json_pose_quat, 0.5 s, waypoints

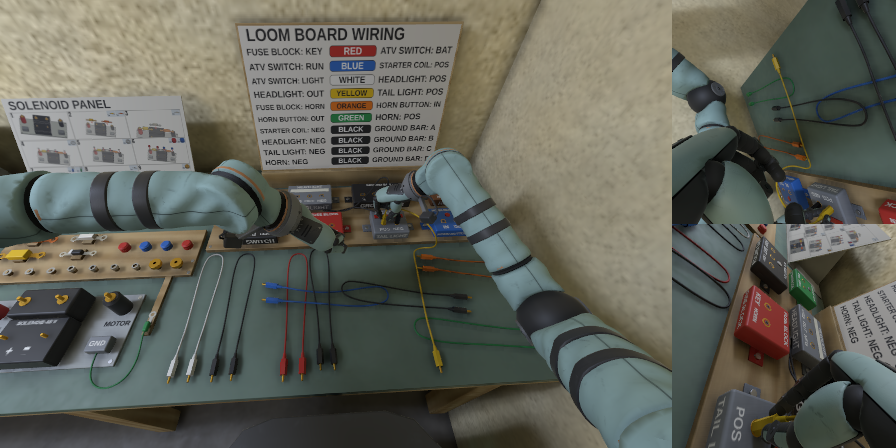R 568 -149 66, 10 -5 -99, 50 86 1, 0, tips 11 31 104, 13 48 106, 6 37 53. L 440 -7 169, 71 -26 -65, 54 80 26, 12, tips 14 -22 91, 15 -57 91, 5 -36 62. Base. Head -3 43. Camera 119 -4 545, 67 -4 -74, -5 -100 1
{"right": {"position": [0.568, -0.149, 0.066], "rotation": [0.055, 0.260, 0.964, -0.011], "gripper": 0.000, "thumb": [0.011, 0.031, 0.104], "index": [0.013, 0.048, 0.106], "middle": [0.006, 0.037, 0.053]}, "left": {"position": [0.440, -0.007, 0.169], "rotation": [0.415, 0.315, 0.853, 0.001], "gripper": 0.012, "thumb": [0.014, -0.022, 0.091], "index": [0.015, -0.057, 0.091], "middle": [0.005, -0.036, 0.062]}, "base": [0.000, 0.000, 0.000], "head": [-0.052, 0.748]}

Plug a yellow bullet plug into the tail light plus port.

{"right": {"position": [0.570, -0.149, 0.069], "rotation": [0.052, 0.260, 0.964, -0.015], "thumb": [0.017, 0.062, 0.088], "index": [0.020, 0.017, 0.087]}, "left": {"position": [0.442, -0.008, 0.168], "rotation": [0.414, 0.315, 0.854, 0.002], "thumb": [0.014, -0.021, 0.090], "index": [0.014, -0.057, 0.092]}}
